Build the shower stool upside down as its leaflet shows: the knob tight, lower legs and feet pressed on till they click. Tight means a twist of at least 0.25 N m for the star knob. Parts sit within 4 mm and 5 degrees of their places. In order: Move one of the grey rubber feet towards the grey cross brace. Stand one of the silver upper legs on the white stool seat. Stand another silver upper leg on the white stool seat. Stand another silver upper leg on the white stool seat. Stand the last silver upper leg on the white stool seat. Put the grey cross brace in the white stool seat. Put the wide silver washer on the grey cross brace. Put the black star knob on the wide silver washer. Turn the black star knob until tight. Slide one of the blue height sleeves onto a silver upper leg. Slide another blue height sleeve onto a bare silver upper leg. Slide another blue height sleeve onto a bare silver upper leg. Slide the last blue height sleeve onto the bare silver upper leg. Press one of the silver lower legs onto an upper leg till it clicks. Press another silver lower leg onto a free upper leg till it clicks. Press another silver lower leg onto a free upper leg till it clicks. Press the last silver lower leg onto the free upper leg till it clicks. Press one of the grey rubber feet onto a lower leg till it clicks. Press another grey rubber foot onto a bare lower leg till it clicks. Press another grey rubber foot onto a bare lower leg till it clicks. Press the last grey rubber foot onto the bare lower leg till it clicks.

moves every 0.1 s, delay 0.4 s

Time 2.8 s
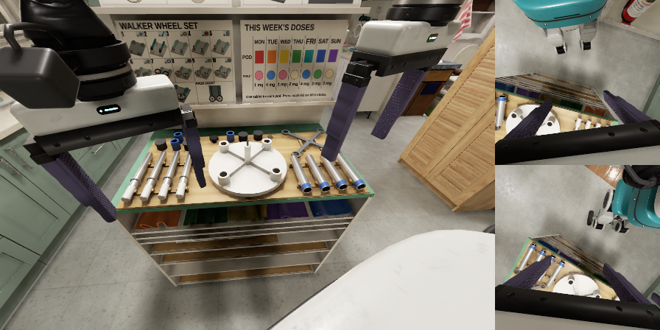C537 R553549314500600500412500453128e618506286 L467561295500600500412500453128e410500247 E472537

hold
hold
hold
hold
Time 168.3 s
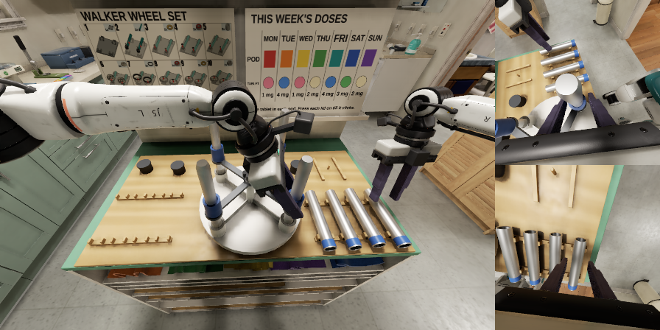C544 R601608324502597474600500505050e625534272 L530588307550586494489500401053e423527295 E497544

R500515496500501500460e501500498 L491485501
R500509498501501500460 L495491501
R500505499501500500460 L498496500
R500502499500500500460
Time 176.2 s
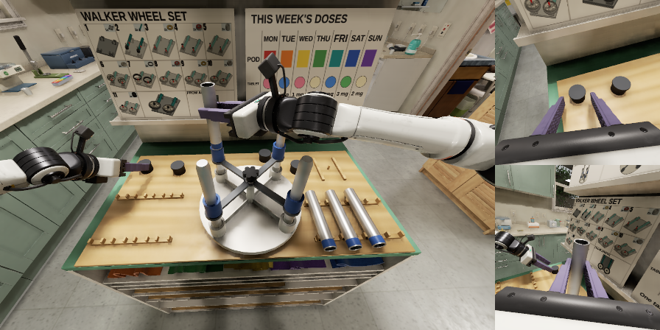C544 R476553353422525558560500580031e601542294 L404610360508570571599500489064e369541247 E497544

R502499498
R507498495
R516495489499500500500
R524494484498501499500
R529496482495503497500
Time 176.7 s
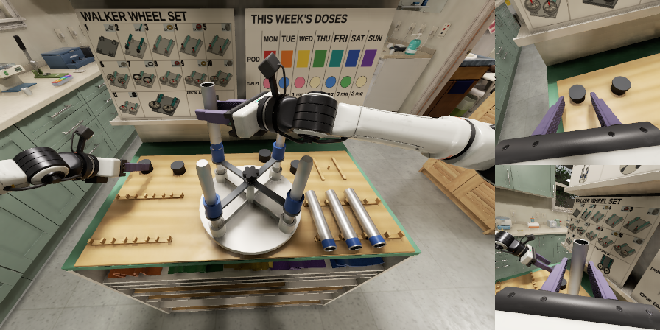C544 R476553353422525558560500580050e601542294 L404610360508570571599500489064e369541247 E497544

R532501484491506495500
R536509487488507493500e520478482
R540516489486508492500e519480481
R543521490485509492500e519487480
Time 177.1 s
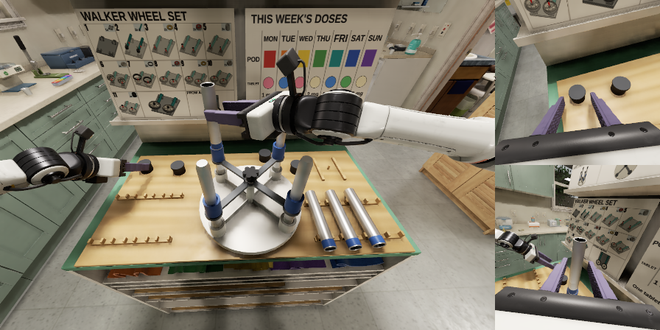C544 R486550347424528559562502579050e610539289 L404610361508570571599500488064e369541247 E497544

R545524491485509492500e519492479
R547527491485509492500e518495478
R548528491485509492500
R548529490485509492500
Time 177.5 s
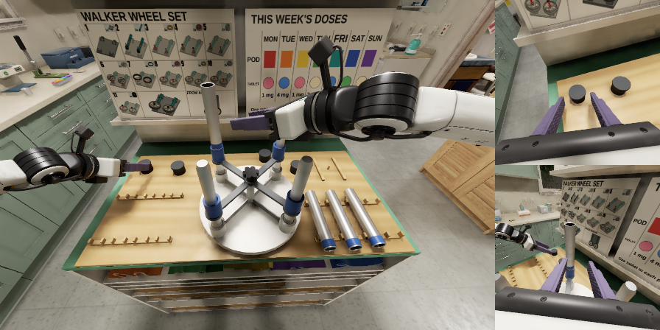C544 R501555342434545560570509571050e616533282 L404610361508570571599500489064e369541247 E497544

R547529490485509492500
R547529490485509491500
R547528490485509491500
R547528489485509492500
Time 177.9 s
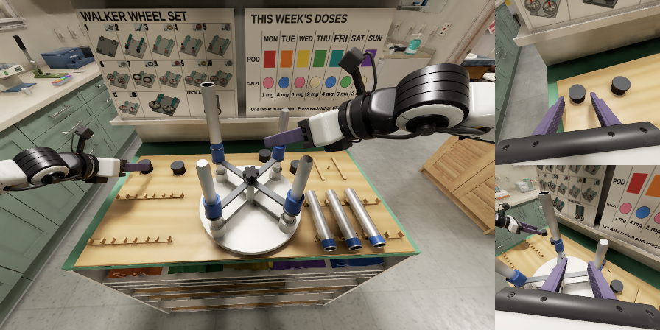C544 R524568337450567555581515556050e627531270 L404610360508570571599500489064e369541247 E497544

R548528489485509492500e506499487
R547527489485509492500
R547526489485510492500
R546527488485509491500
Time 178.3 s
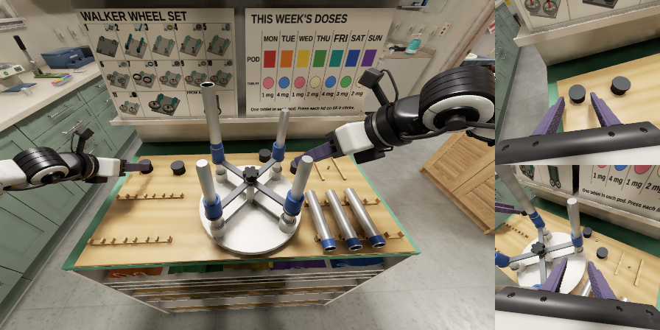C544 R542579333464581546589516543050e630532264 L404610360508570571599500489064e369541247 E497544

R545527489486509491500
R541526489485509492500
R537526490485509492500
R529524492487508492500
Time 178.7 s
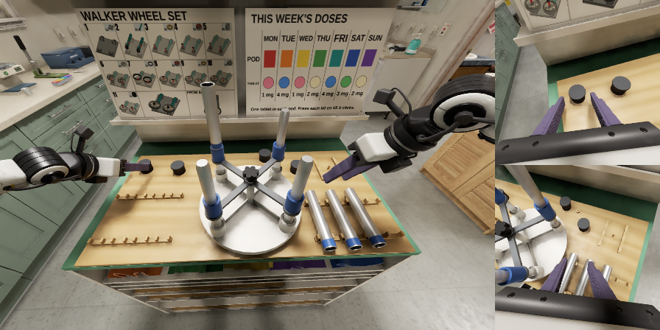C544 R566593328481594527596512525050e633533258 L404609360508570571599500489064e369541247 E497544

R520521494489507493500
R511514496492505495500
R505507499496503497500
hold
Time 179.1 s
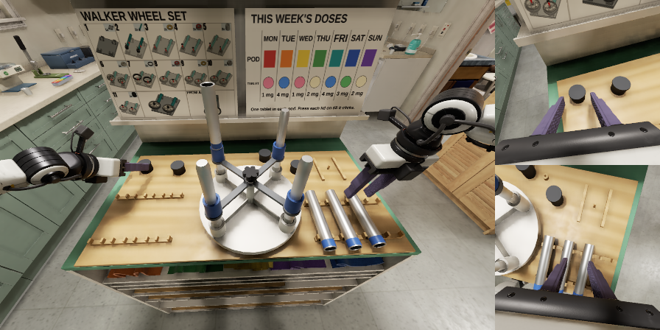C544 R581603324493599510599506511050e633535259 L404609360508570571599500489064e369541247 E497544

hold
R500500500500500500500
hold
hold
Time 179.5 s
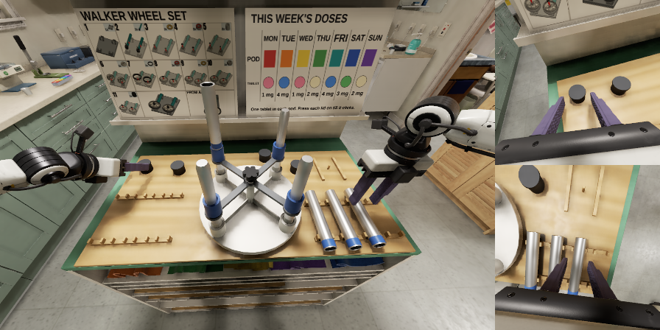C544 R585608322500600500600500504050e631535263 L404609361508570571599500489064e369541247 E497544

R500504500
R500509500
R500517500
R500523501
R500523501e498503502
R500518501500500500460e498501503
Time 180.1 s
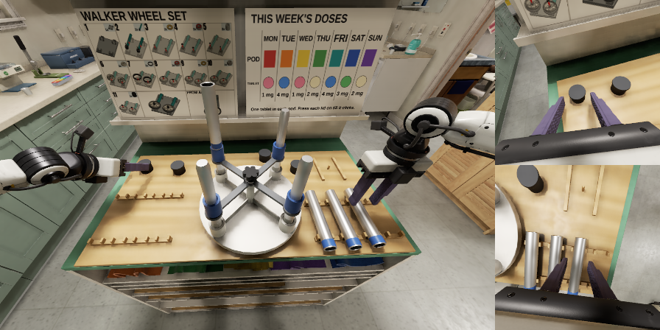C544 R585610322500600500600500504050e631536263 L404609361508570571599500489064e369541247 E497544

R500511500500500500460
R500507499500500500460
hold
R500501500500500500469
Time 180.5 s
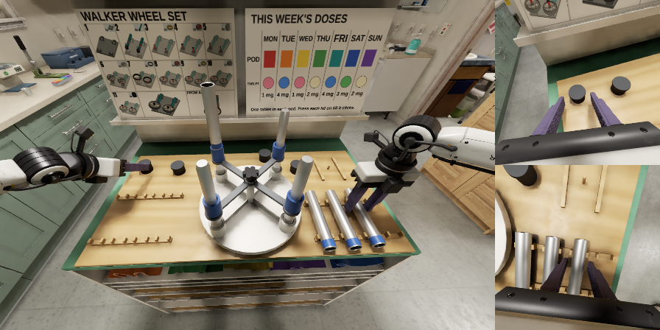C544 R585619323500600500600500504050e630538264 L404610360508570571599500489064e369541247 E497544

hold
hold
hold
hold
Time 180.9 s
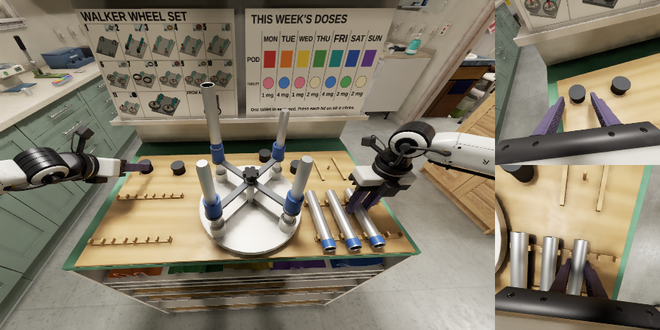C544 R585621323500600500600500504030e630538265 L404610361508570571599500489064e369541247 E497544

R500498500
R500494500
R500484501501500501500
R498475501503499502500
R494468504506496504500
R491464507509494505500
R486461510512493507500
R481460512513492509500
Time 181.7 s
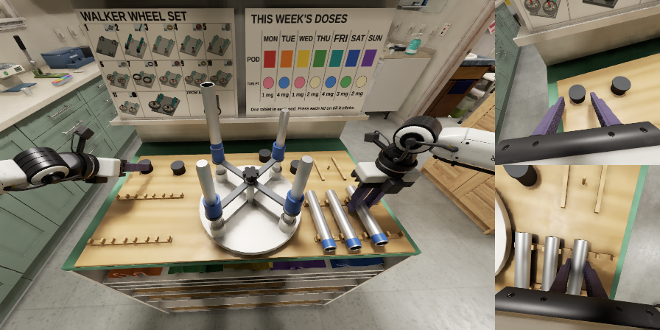C544 R585615323498600502600502505030e631537263 L404610360508570571599500489064e369541247 E497544

R477460514513492509500
R475460516513492509500
R473460517514491509500
R472460516514491509500
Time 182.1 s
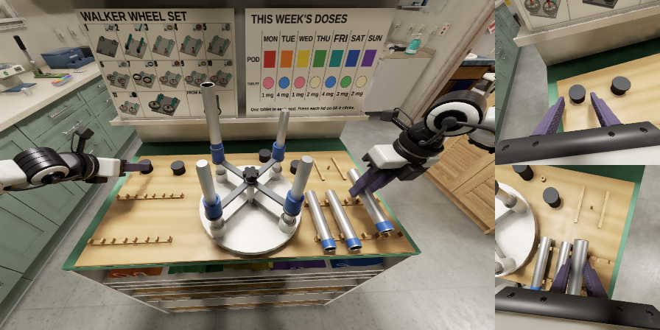C544 R579598327487597518598510516030e634535256 L404610361508570571599500489064e369541247 E497544

R473460515514492509500e500494498
R472460515514492510500e500493498
R472460515514492510500
R473460515514491509500
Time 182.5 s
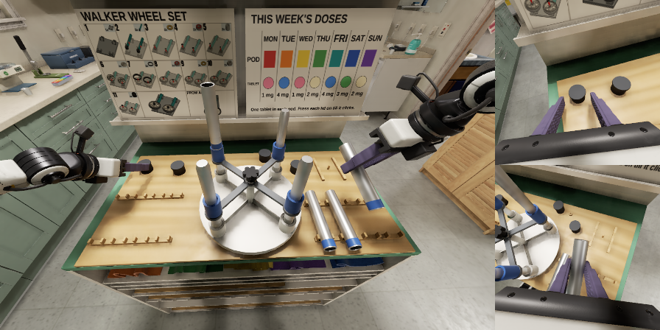C544 R569582333473590533594517530030e635534254 L404610360508570571599500489064e369541247 E497544

R473460514514491509500
R474461514514492509500
R474462513513492509500
R474462513514492509500
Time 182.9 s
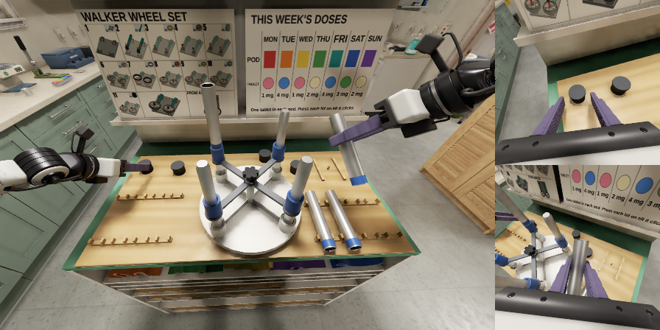C544 R555563341454575548585522548030e635531255 L404610360508570571599500489064e369541247 E497544

R474463513514492509500
R475464512514492510500
R475467511514491509500
R476470511514492509500
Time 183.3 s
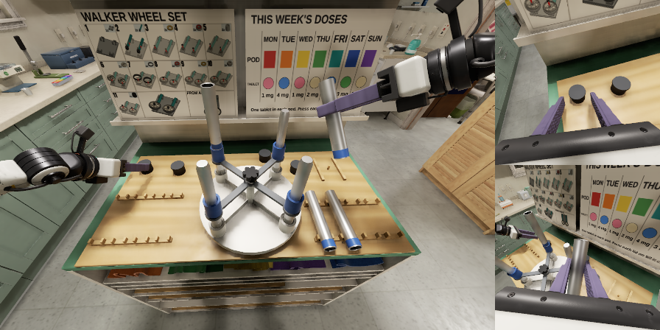C544 R543546347439557555575521562030e633531258 L404610360508570571599500489064e369541247 E497544

R477474510514492509500e495503510
R479477509514492510500
R481482507514491509500
R485488506514492509500
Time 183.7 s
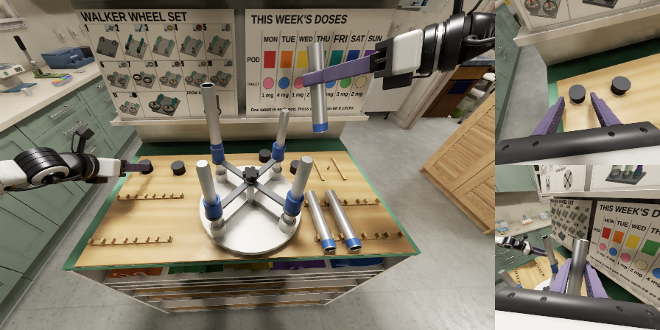C544 R532531352425536556564516575030e631532263 L404610360508570571599500489064e369541247 E497544

R488494504513493509500
R492498502511493507500
R496500501508495505500
R499501500504498503500
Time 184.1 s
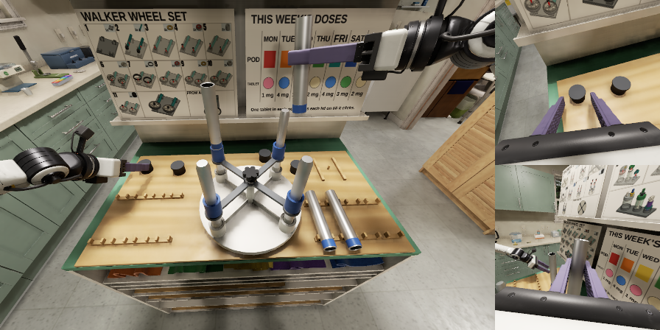C544 R524523355415514550552507585030e629537267 L404610360508570571599500489064e369541247 E497544

R500500500502500501500
hold
hold
hold
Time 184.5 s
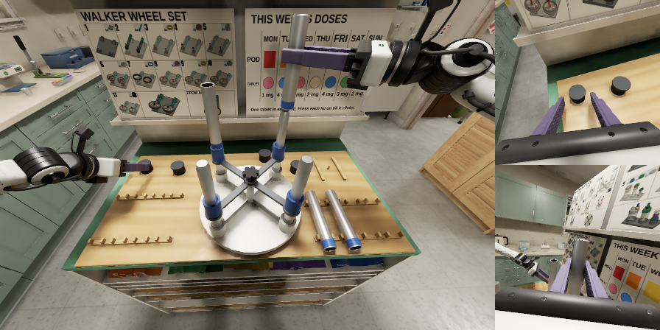C544 R521523356411501545545501589030e627545270 L404610360508570571599500489064e369541247 E497544

hold
R499502499500499500500
R499504499
R499507500
R499510500
R499514500
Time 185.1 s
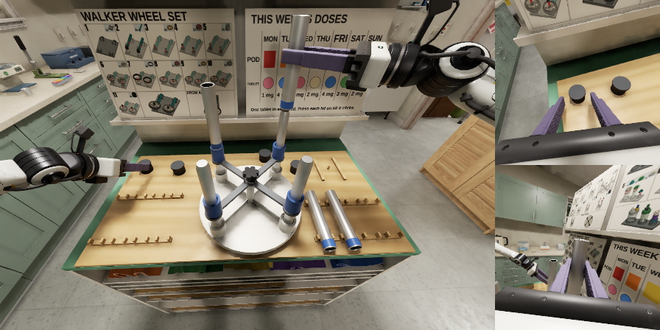C544 R522522356411500545545500589030e627545270 L404610360508570571599500489064e369541247 E497544

R500519500
R500525500
R500529500
R500531500
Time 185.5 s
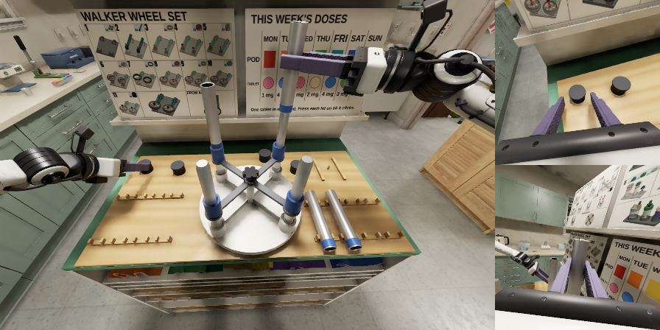C544 R521525356411500545545500589030e627547270 L404610360508570571599500489064e369541247 E497544

R500531500
R500529500
R500525500
R500519500
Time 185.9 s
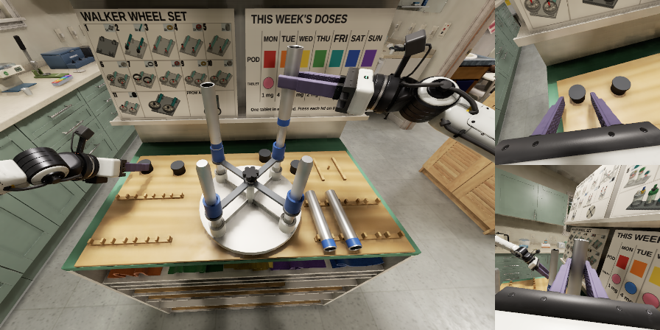C544 R521538356411500545545500589030e627555267 L404610360508570571599500489064e369541247 E497544

R499514500
R500509500
R500507500
hold
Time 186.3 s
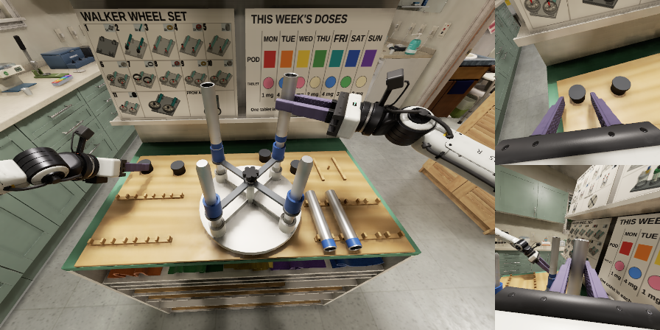C544 R521550356411500545545500589030e626561266 L404610360508570571599500489064e369541247 E497544

hold
R499503500
R499501500
R500500500
